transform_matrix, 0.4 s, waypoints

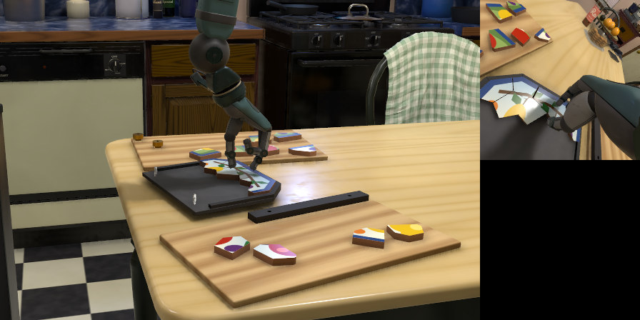R 430 131 804, -16 -5 -99, 94 29 -17, 17, tips 15 24 124, 16 69 125, 6 43 75. Base. Camera 409 -1138 1198, 1 96 -29, 100 0 2
matrix: -0.298 0.941 -0.162 0.430 0.955 0.294 -0.051 0.131 -0.001 -0.170 -0.985 0.804; gripper: 0.017; thumb: 0.015 0.024 0.124; index: 0.016 0.069 0.125; middle: 0.006 0.043 0.075
base: 0.000 0.000 0.000

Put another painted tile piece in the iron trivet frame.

matrix: -0.290 0.943 -0.163 0.432 0.957 0.285 -0.050 0.128 -0.001 -0.170 -0.985 0.792; index: 0.015 0.069 0.125; middle: 0.006 0.044 0.075
